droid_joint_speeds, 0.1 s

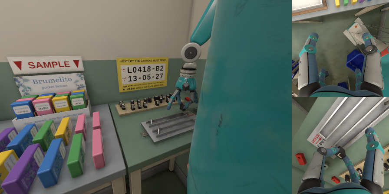R joints -18 129 -38 124 108 -24 45, 202 -545 71, 0 0 -100, 81 -58 0, 18, tips 0 -15 123, 78 0 120, 0 16 123, -78 0 121. L joints 89 55 -49 111 -71 110 -10, 378 179 345, 0 0 -100, 0 -100 0, 126, tips 0 73 123, 73 0 123, 0 -73 123, -73 0 123. Torso joints 503. Base. Head -60 22. Camera 123 -80 284, 47 -80 -37, -86 -50 0

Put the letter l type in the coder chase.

[0.04, 0.04, -0.13, 0.03, 0.02, 0.09, -0.07, 0.98, 0.000, 0.000, 0.000, 0.006, 0.000, -0.009, 0.000, 0.000, 0.000, 0.000, 0.000, 0.000, 0.00, 0.00, 0.00, 0.00, 0.00, 0.00, 0.00, 0.00, 0.000, 0.000, 0.000, 0.000, 0.000, 0.000, 0.000, 0.000, 0.000, 0.000, 0.000, 0.000, 0.000, 0.000, 0.000, 0.00, 0.00, 0.00]
